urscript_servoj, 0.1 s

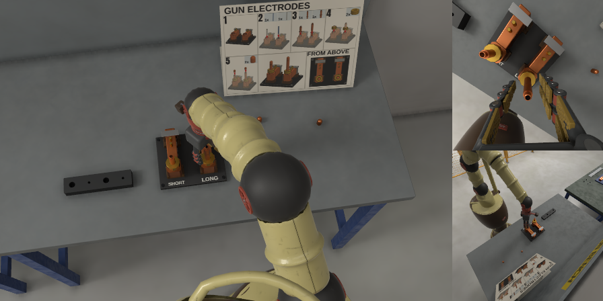R joints 1 7 29 100 0 43 156, 547 -11 142, 0 0 -100, 39 -92 1, 49. Torso joints 281. Camera 38 174 1428, 35 -17 -92, -44 -90 0
servoj([0.0219, 0.1256, 0.5046, 1.7439, -0.0048, 0.7585, 2.7182])
rq_move(159)
set_torso([0.281])

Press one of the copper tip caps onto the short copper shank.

servoj([0.0232, 0.1027, 0.4732, 1.7282, 0.0032, 0.8136, 2.7156])
rq_move(185)
